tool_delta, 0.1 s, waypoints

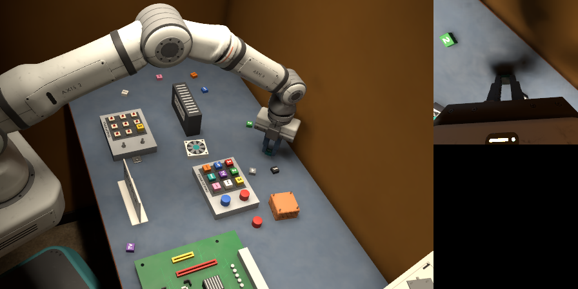R 252 860 842, 0 100 -1, 92 0 -40, 17. Camera 880, 8 71 70, 99 -12 0

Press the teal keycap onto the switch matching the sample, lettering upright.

R498499490500500501483
